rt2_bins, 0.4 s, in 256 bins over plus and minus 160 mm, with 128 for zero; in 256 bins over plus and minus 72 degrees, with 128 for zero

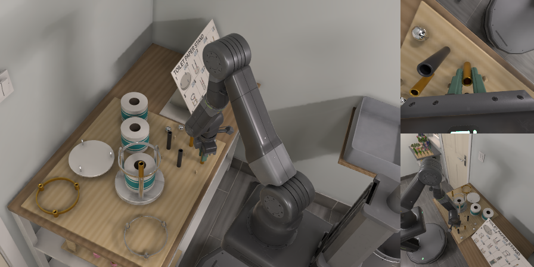R 422 -175 799, 0 0 -100, -79 62 0, 17. Base. Camera 39 702 2066, 27 -58 -76, -83 -54 11

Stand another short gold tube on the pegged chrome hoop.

0 128 128 174 128 128 128 254 128 128 128
